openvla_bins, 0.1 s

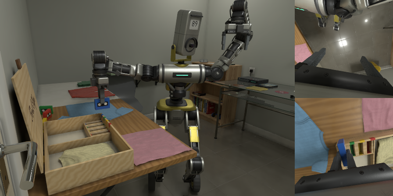R -225 12 947, -1 96 27, 48 24 -84, 16. L 475 -275 1048, -1 96 27, 100 1 -2, 110. Base. Camera 423, 1 -96 -27

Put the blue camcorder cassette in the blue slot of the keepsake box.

128 128 128 128 128 128 29 128 128 128 128 128 128 255 132 128 128
